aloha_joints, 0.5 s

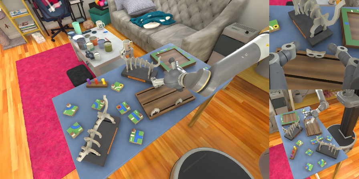R joints 50 88 67 133 45 -90 38, 638 93 125, 82 0 -57, 1 -100 1, 65, tips 0 -45 176, 30 122 159, 0 43 178, -30 124 157. Torso joints 787. Camera 255 455 638, 56 -29 -77, -50 -86 -4
[0.871, 1.530, 1.178, 2.316, 0.785, -1.570, 0.659, 0.43, 0.000, -0.045, 0.176, 0.030, 0.122, 0.159, 0.000, 0.043, 0.178, -0.030, 0.124, 0.157, 0.787]

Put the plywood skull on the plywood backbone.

[0.821, 1.598, 1.169, 2.270, 0.842, -1.736, 0.776, 0.43, 0.000, -0.046, 0.176, 0.030, 0.126, 0.157, 0.000, 0.044, 0.178, -0.030, 0.124, 0.157, 0.787]
